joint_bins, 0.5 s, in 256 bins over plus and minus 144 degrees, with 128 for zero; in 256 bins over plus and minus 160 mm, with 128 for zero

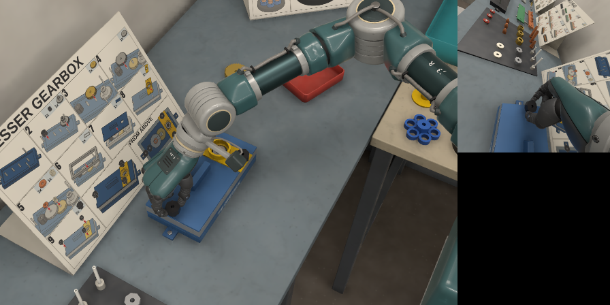R joints 89 35 -101 92 95 -42 -12, 568 6 75, 0 -1 -100, 41 91 -1, 11, tips 15 28 125, 15 65 125, 6 44 67, -10 40 59, -21 40 53. Torso joints 699. Base. Camera 171 486 1043, 30 -53 -79, -87 -50 0

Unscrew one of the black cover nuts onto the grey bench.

119 122 144 114 139 106 89 0 128 128 128 128 128 128 128 128 126 128 129 127 128 129 127 128 128 128 128
